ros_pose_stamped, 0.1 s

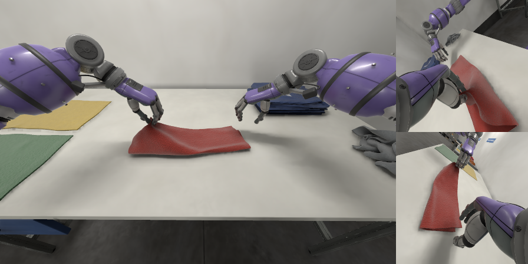R 625 -192 883, 8 3 -100, 29 95 6, 44, tips 15 17 125, 21 76 125, 4 76 125, -13 77 122. L 576 160 909, 10 -2 -99, 0 100 -2, 2, tips 16 -42 122, 21 -59 125, 4 -58 125, -13 -54 122. Base. Head 0 40. Camera 210 0 1166, 77 0 -64, 0 -100 0
right_pose: {position: {x: 0.6251, y: -0.1923, z: 0.8827}, orientation: {x: 0.150, y: 0.988, z: 0.023, w: 0.039}}
right_gripper: {position: 0.0439}
right_thumb: {thumb_x: 0.0150, thumb_y: 0.0170, thumb_z: 0.1245}
right_index: {index_x: 0.0210, index_y: 0.0758, index_z: 0.1255}
right_middle: {middle_x: 0.0036, middle_y: 0.0760, middle_z: 0.1253}
right_ring: {ring_x: -0.0126, ring_y: 0.0768, ring_z: 0.1216}
left_pose: {position: {x: 0.5760, y: 0.1600, z: 0.9092}, orientation: {x: 0.001, y: 0.999, z: -0.010, w: 0.051}}
left_gripper: {position: 0.0018}
left_thumb: {thumb_x: 0.0162, thumb_y: -0.0416, thumb_z: 0.1220}
left_index: {index_x: 0.0211, index_y: -0.0588, index_z: 0.1248}
left_middle: {middle_x: 0.0044, middle_y: -0.0580, middle_z: 0.1246}
left_ring: {ring_x: -0.0125, ring_y: -0.0543, ring_z: 0.1219}
base: {forward: 0.0000, left: 0.0000, turn_left: 0.000}
head: {pan: -0.001, tilt: 0.697}

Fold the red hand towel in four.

right_pose: {position: {x: 0.6312, y: -0.1744, z: 0.8757}, orientation: {x: 0.093, y: 0.995, z: 0.017, w: 0.043}}
right_gripper: {position: 0.0442}
right_thumb: {thumb_x: 0.0151, thumb_y: 0.0166, thumb_z: 0.1245}
right_middle: {middle_x: 0.0036, middle_y: 0.0759, middle_z: 0.1253}
right_ring: {ring_x: -0.0126, ring_y: 0.0766, ring_z: 0.1215}
left_pose: {position: {x: 0.5761, y: 0.1601, z: 0.9091}, orientation: {x: 0.001, y: 0.999, z: -0.010, w: 0.051}}
left_gripper: {position: 0.0000}
left_thumb: {thumb_x: 0.0171, thumb_y: -0.0505, thumb_z: 0.1188}
left_index: {index_x: 0.0208, index_y: -0.0514, index_z: 0.1227}
left_middle: {middle_x: 0.0045, middle_y: -0.0555, middle_z: 0.1233}
base: {forward: -0.0001, left: 0.0000, turn_left: 0.000}
